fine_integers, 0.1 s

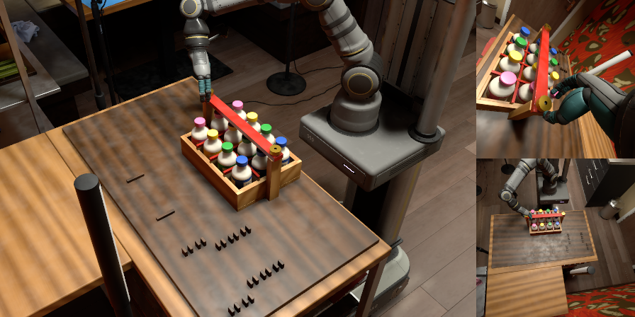R 419 -219 183, 0 0 -100, 50 87 0, 36, tips 10 17 104, 20 66 105, 5 66 105. Base. Camera 993 734 977, -43 -59 -68, -81 58 0
41911,-21910,18316,8043,30328,11,3571,1044,1743,10386,1978,6578,10540,510,6569,10512,0,0,0

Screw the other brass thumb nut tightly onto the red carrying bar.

40658,-21957,18298,8038,30326,-11,4071,1113,1316,10393,1975,6622,10536,507,6575,10508,-11,9,1
